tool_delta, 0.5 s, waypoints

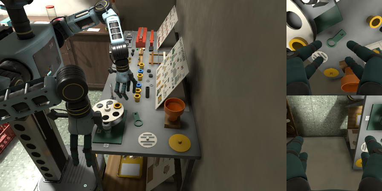R -162 484 360, 0 100 0, 6 0 100, 112, tips 19 -66 131, 19 66 131, -19 66 131, -19 -66 131. L -77 607 746, 10 99 -8, 52 1 85, 45, tips 19 31 131, 19 -31 131, -19 -31 131, -19 31 131. Base. Camera 1631, 0 64 77, 100 0 0

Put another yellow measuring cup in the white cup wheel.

R500500500500500500500t500500500i500500500m500500500r500500500 L540635566511475548501t500499500i500500500m500500500r500499500 B500500500
